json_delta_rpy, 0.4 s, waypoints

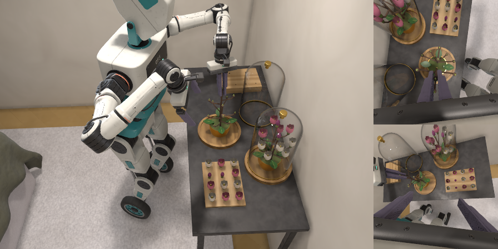R 385 -191 446, 21 37 -90, 18 -92 -34, 128. L 419 102 271, 13 -17 -98, -78 -62 1, 11. Base. Camera 677 -1008 1336, -24 61 -75, 93 36 -1

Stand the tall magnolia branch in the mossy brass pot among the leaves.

{"left": {"position": {"x": 0.3, "y": -0.7, "z": -10.2}, "grip": 0.06}}
